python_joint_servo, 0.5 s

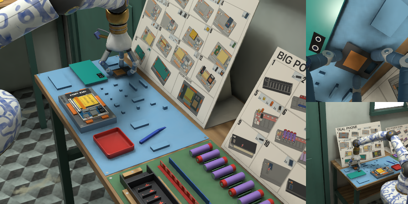R joints -146 -62 -123 83 -55 65 46, 606 -6 14, 1 0 -100, 97 -23 1, 57, tips 0 -37 140, 32 18 140, -32 18 140. Torso joints 479. Base. Camera -206 -1054 717, 57 62 -53, 73 -68 0
arm.servo_j([-2.550, -1.081, -2.140, 1.443, -0.959, 1.134, 0.808])
arm.gripper.move(0.057)
arm.move_thumb(0.000, -0.037, 0.140)
arm.move_index(0.032, 0.018, 0.140)
arm.move_middle(-0.032, 0.018, 0.140)
torso.move(0.479)
base.move(0.000, 0.000, 0.000)

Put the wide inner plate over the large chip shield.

arm.servo_j([-2.541, -1.065, -2.131, 1.451, -0.952, 1.144, 0.807])
arm.gripper.move(0.041)
arm.move_thumb(0.000, -0.031, 0.138)
arm.move_index(0.025, 0.014, 0.136)
arm.move_middle(-0.025, 0.014, 0.136)
